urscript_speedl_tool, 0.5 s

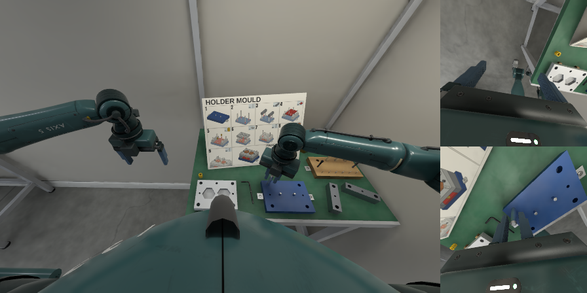R 190 481 279, 0 100 0, 85 0 -52, 22. L -243 396 295, 0 100 0, 100 0 -1, 110. Base. Camera 556, 0 74 67, 100 0 0

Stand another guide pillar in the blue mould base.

speedl(in_tool([0.042, 0.032, -0.109, 0.00, 0.00, 0.00]), a=5) # right
rq_move(204) # right
speedl(in_tool([0.000, 0.000, 0.000, 0.00, 0.00, 0.00]), a=5) # left
rq_move(0) # left
set_base([0.000, 0.000, 0.000])
